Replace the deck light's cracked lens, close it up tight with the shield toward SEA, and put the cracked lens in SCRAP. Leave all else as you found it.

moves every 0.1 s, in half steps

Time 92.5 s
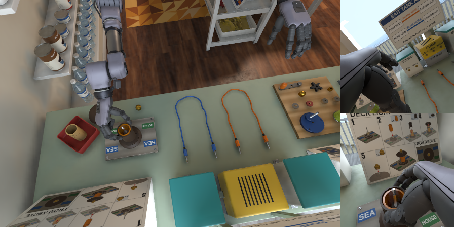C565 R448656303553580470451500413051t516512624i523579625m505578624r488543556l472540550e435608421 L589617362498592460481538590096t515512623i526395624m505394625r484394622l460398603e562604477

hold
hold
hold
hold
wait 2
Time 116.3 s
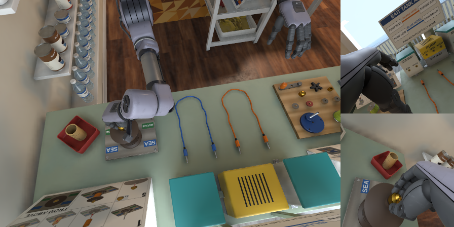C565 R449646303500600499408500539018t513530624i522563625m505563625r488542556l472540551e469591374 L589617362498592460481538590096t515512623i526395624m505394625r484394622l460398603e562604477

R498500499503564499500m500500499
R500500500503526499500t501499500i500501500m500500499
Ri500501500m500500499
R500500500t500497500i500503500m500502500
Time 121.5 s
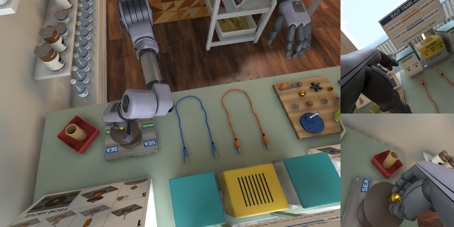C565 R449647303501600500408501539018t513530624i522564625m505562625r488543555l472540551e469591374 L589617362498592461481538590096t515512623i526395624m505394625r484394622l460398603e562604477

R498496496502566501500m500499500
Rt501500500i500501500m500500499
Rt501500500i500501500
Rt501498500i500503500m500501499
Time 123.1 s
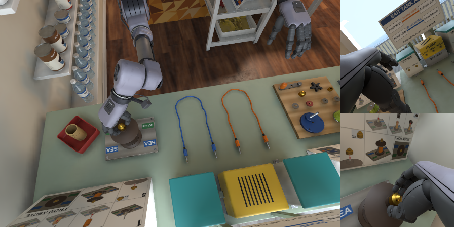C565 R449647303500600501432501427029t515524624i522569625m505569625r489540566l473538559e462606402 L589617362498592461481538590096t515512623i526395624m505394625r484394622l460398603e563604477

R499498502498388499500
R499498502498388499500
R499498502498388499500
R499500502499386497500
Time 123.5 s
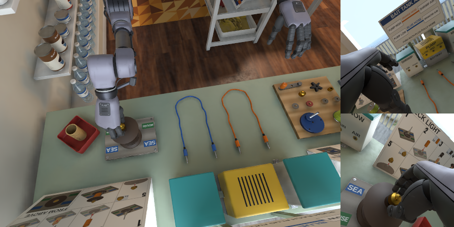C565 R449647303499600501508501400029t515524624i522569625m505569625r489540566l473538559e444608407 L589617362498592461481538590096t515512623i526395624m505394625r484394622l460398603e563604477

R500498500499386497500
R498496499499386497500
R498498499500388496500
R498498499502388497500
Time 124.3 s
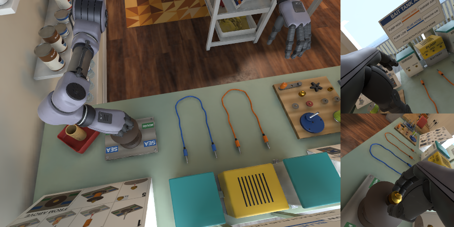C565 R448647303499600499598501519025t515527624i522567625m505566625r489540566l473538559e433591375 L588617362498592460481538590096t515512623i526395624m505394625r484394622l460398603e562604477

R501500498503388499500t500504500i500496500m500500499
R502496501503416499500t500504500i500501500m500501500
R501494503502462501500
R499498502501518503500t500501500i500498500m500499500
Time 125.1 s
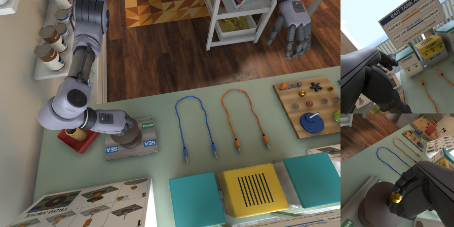C565 R448647303498600500599501511018t514532624i522566625m505564625r489540563l473538557e433591376 L589617362498592461481538590096t515512623i526395624m505394625r484394622l460398603e563604477

R502500501499612497500t502511497r500500497l500500498
R503500502498614499500t502512496i499492498m500495498l500500498
R503500502497614498500r500500497l500500498
R503500499497612498500l500501498
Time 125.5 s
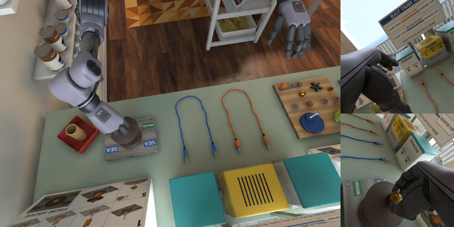C565 R449647303499600501574501433017t514532623i522565625m505563624r489540560l473538555e428602398 L588617362498592461481538590096t515512623i526395624m505394625r484394622l460398603e563604477

R504498498498612499500
R504498498497612501500t503513497m500496499r500501498l500501498
R504498498497614501500
R502500497499612502500
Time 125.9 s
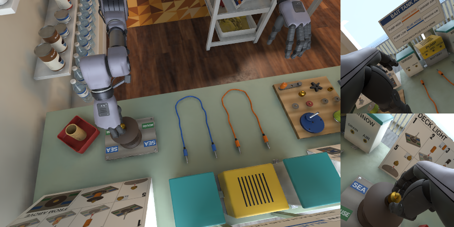C565 R449647304501600501501501400017t514531624i522565625m505562624r488541557l472539552e445608408 L589617362498592461481538590096t515512623i526395624m505394625r484394622l460398603e562604477

R503500495499612502500t504513496i499494498r500501499l500501499
R503498495499612502500
R503500495499612502500
R502500494501612503500
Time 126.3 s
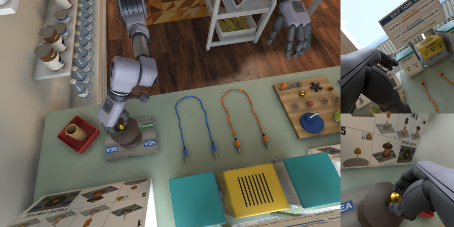C565 R449647303501600500427501432017t515531624i522564625m505562624r488542556l472540551e462606401 L589617362498592461481538590096t515512623i526395624m505394625r484394622l460398603e562604477

R502498494501614503500
R499498494501614503500
R499498494501614503500t504513496m500498499r500501499
R499498494501614503500t502506499i500497500m500499500
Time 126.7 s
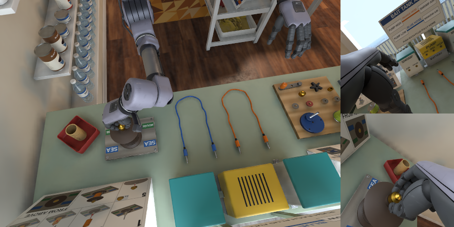C565 R449647303501600500400501509017t514531624i522564625m505562624r488542556l472540551e469596382 L589617362498592461481538590096t515512623i526395624m505394625r484394622l460398603e562604477

R496498495501614503500t500499500i500499500m500499500r500499500
R495498497502586501500i500500499m500500499r500499501
R497498498502540501500t501499500i500501500m500500499
R500498500i500502500m500500499
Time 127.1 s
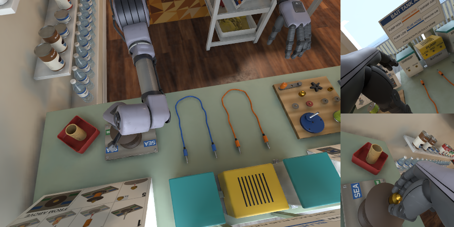C565 R449647303500600500422500563021t514528624i522565624m505564624r488542556l472540551e468584366 L588617362498592460481538590096t515512623i526395624m505394625r484394622l460398603e562604477

Rt500499500i500503500m500501500
Rt500498500m500502500
Ri500501500m500502500
R500500500498470499500t500498500m500502500r500500501l500500501
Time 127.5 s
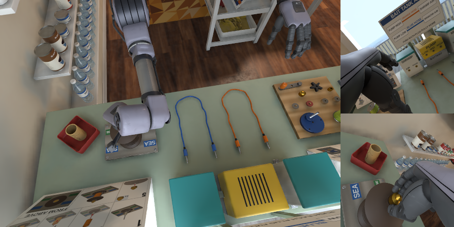C565 R449647302500600500421500562026t514526624i522567625m505566624r488542556l472540551e468584366 L589617362498592461481538590096t515512623i526395624m505394625r484394622l460398603e562604477

R501502498499426497500i500501501m500502501r500499505l500499504
R502504504500398500500r500499505l501498505
R502502504499386502500t501499500m500502500r500499505l500498505
R501500503499386502500i500501500m500501500r500499504l500499504
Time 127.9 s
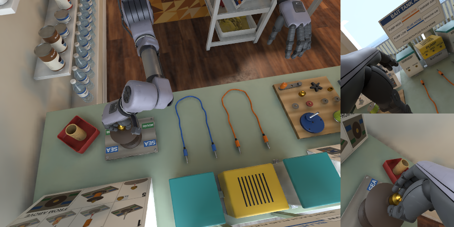C565 R449647303501600500400501492028t515525624i522568625m505569625r489541562l473538557e468597384 L589617362498592461481538590096t515512623i526395624m505394625r484394622l460398603e562604477

R501500503499386502500r500499504
R502500501500386500500
R501500503500386500500l500500501
R499498502498388499500
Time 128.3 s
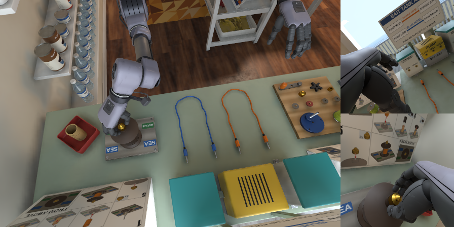C565 R449647303500600502439501421029t515525624i522569625m505569625r489540566l473538559e462606401 L589617362498592461481538590096t515512623i526395624m505394625r484394622l460398603e563604477

R499500502497386498500
R499500502497386498500
R499498502498388499500
R499498502498386499500
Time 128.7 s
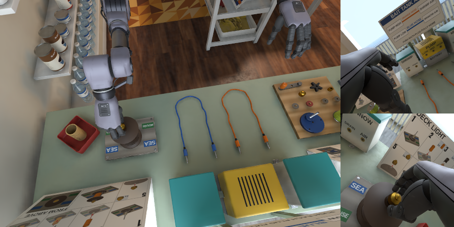C565 R449647303499600501519501402029t515525624i522569625m505569625r489540566l473538559e444608407 L589617362498592461481538590096t515512623i526395624m505394625r484394622l460398603e563604477

R500498500499386497500
R500498500500388496500
R500498500502390497500
R497496501501386498500
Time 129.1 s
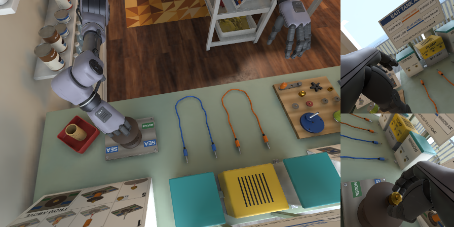C565 R449647304498600500585502448029t515525624i522569625m505569625r489540566l473538559e428601396 L588617362498592461481538590096t515512623i526395624m505394625r484394622l460398603e562604477

R498496499501386498500i500499500
R498498499502388497500t500503500i500496500m500497500
R499498497502388497500t500504500i500495500m500495500
R499498497501386498500t500504500i500495500
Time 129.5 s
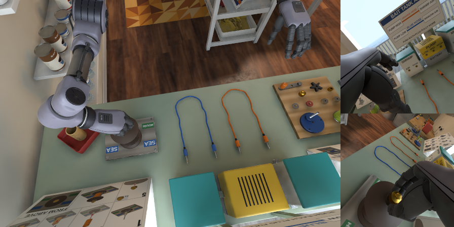C565 R448647303500600499596500528024t515528624i522567626m505566625r489540566l473538559e433591375 L589617362498592461481538590096t515512623i526395624m505394625r484394622l460398603e562604477

R501498498502386501500t500504500i500499500m500495500
R502496501502416501500t500504500m500501500
R501494503503460502500m500501500
R498498503503520502500t500502499i500495499m500498499
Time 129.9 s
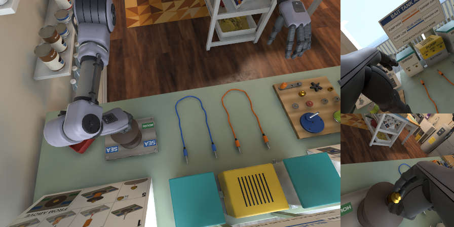C565 R449646303500600500573500568021t515530624i522566626m505566626r489540566l473538559e445578359 L589617362498592461481538590096t515512623i526395624m505394625r484394622l460398603e562604477

R500502500502572501500t500506498i499493498m500493498r500501498l500500498
R499502502500604500500t501512496i499491498m500491497r500500497
R501500503500612500500i499491498r500500497l500500497
R501500503498612499500t502512497r500500497
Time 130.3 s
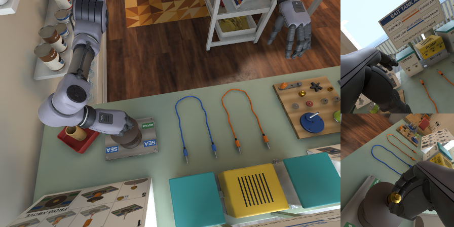C565 R449647303499600500600501500018t515531624i522564626m505563625r489540563l473538557e433591376 L589617362498592461481538590096t515512623i526395624m505394625r484394622l460398603e563604477

R502500501498614499500r500500497l500500498
R502500501499612497500r500500497l500500498
R500500500498612499500t502513496r500501497l500500498
R502500501498612499500
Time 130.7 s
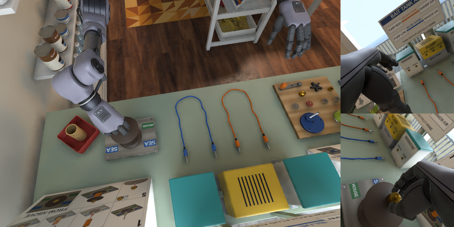C565 R449647303499600501567501426018t515531624i522564626m505563625r488541559l473538554e428602397 L589617362498592461481538590096t515512623i526395624m505394625r484394622l460398603e563604477

R503500499498614499500r500501498l500501498
R501500498497612501500
R501500498497612501500r500501498l500501498
R501500498499612502500
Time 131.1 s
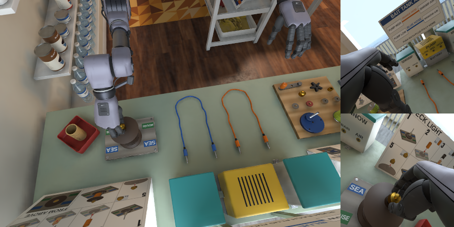C565 R449647303501600501490501400018t515530624i522564626m505562625r488542557l473539552e445608408 L589617362498592461481538590096t515512623i526395624m505394625r484394622l460398603e562604477

R502500497501614503500
R502500497501612503500r500501499l500501499
R502500497499612502500
R500500496501612503500
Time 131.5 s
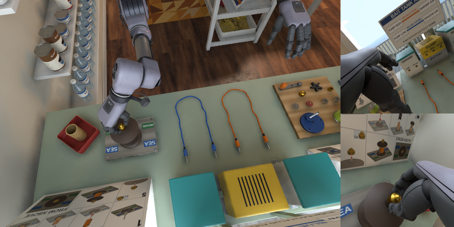C565 R449647303501600500420501440018t514530624i522563625m505562625r488543555l472540551e462606401 L589617362498592461481538590096t515512623i526395624m505394625r484394622l460398603e562604477

R500500496501614503500
R499500497501614503500
R499500497501614503500i500495498m500495498
R499500497502612501500t502506498i500498499m500498499
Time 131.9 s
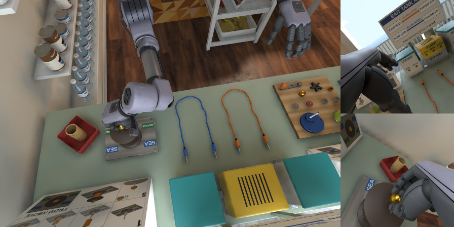C565 R449647303500600500402501520018t513530624i522563625m505563625r488543555l472540551e469596382 L589617362498592461481538590096t515512623i526395624m505394625r484394622l460398603e562604477

R499500497502612501500t501500500i500500501m500499500
R498498499502584501500t500499500i500500501m500499500
R500498500502540501500t500499500i500501500m500500499
Rt500499500m500500499
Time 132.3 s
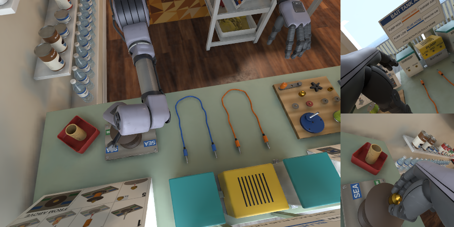C565 R449647303499600500423500563022t513528624i522564626m505564625r488543555l472540551e468584366 L589617362498592461481538590096t515512623i526395624m505394625r484394622l460398603e562604477

Rt500499500i500502499m500501499
Rt500496500i500504500m500504500
Ri500503500
R500500500500476500500t501498500i500503500r500499503l500499502
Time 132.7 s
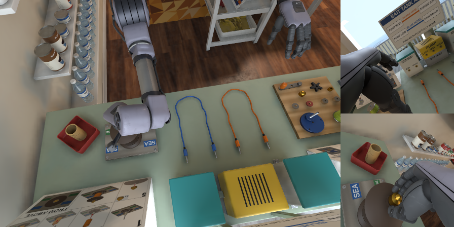C565 R449647303500600500421500562029t513524624i522568625m505568625r488543555l472540551e468584366 L589617362498592461481538590096t515512623i526395624m505394625r484394622l460398603e562604477

R501500498498430499500r500499505l500499504
R503502502500398500500r500499505l500499504
R502502504500390500500t501500500m500501500r500499505l500499505
R499500502500388500500r500499505l500499504
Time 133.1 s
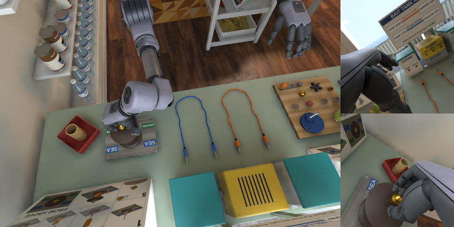C565 R449647302501600501400501493030t514524624i522569625m505569625r489541562l473538557e468597383 L589617362498592461481538590096t515512623i526395624m505394625r484394622l460398603e562604477

R501500503499388502500r500499504l500499503
R501500503497388501500r500499503
R501500503498388499500l500500501
R499500502498386499500l500500501
